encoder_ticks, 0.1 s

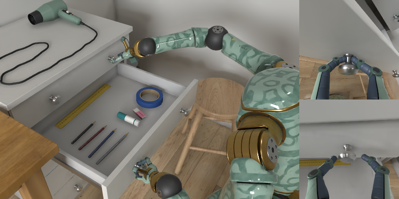R joints 123 22 -109 66 54 -41 155, 726 -98 676, 84 5 -53, 5 -100 0, 43, tips 0 -27 96, 0 27 97. L joints -12 46 18 141 48 -40 133, 406 217 553, 80 -37 -47, -2 -81 59, 6, tips 0 9 94, 0 -8 94. Torso joints 6. Camera 103 655 1263, 40 -66 -64, -85 -53 2
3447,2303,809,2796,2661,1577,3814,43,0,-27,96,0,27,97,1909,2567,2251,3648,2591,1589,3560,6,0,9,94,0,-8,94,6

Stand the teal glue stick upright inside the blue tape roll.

3424,2266,818,2708,2695,1607,3761,44,0,-28,96,0,28,97,1905,2568,2250,3647,2596,1597,3554,0,0,-4,87,0,9,86,6
